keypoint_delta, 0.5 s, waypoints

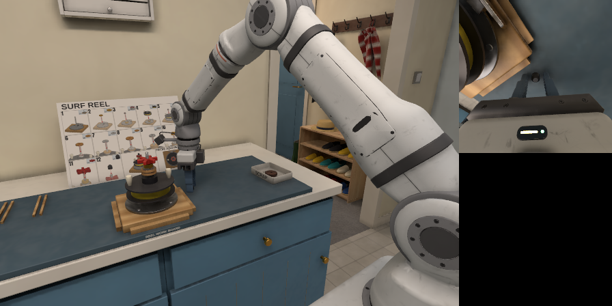R -122 351 746, 1 100 0, 5 0 100, 32. Camera 381, 0 31 95, 100 1 0

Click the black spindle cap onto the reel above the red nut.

R500501500501500532498500469
